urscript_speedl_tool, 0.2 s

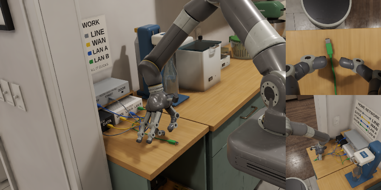R 35 612 1043, 15 95 -28, -73 -8 -68, 23, tips 0 -25 158, 30 124 157, 0 22 160, -30 124 157. Base. Camera 662, -4 38 92, 99 10 0

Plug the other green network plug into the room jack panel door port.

speedl(in_tool([0.021, -0.021, 0.106, -0.02, -0.05, -0.02]), a=5)
rq_move(216)
set_thumb([0.000, 0.000, 0.000])
set_index([0.000, 0.000, 0.000])
set_middle([0.000, 0.000, 0.000])
set_ring([0.000, 0.000, 0.000])
set_base([0.000, 0.000, 0.00])
